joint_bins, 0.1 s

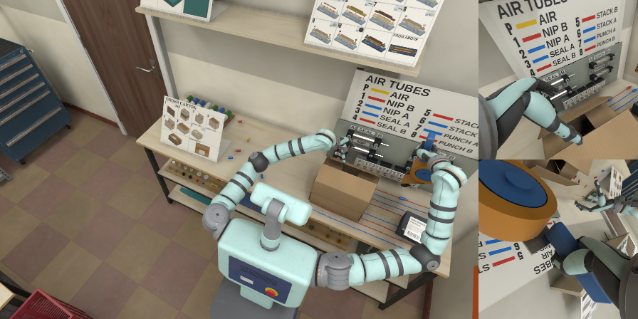R joints 69 77 2 88 104 -80 -87, 585 -425 545, 96 -26 9, 27 87 -42, 0, tips 29 57 83, 17 36 88, 5 27 70. L joints 105 16 -45 65 82 -86 95, 590 -169 359, 2 -51 -86, -99 12 -10, 81, tips 13 11 103, 18 -89 104, 4 -90 105. Torso joints 217. Base. Camera -339 -109 1323, 56 29 -77, 42 -91 -4

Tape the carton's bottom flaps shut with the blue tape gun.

127 128 128 128 128 128 128 0 128 128 128 128 128 128 128 128 128 127 128 128 129 127 129 128 255 128 128 128 128 128 128 128 128 128 128 128 128 128
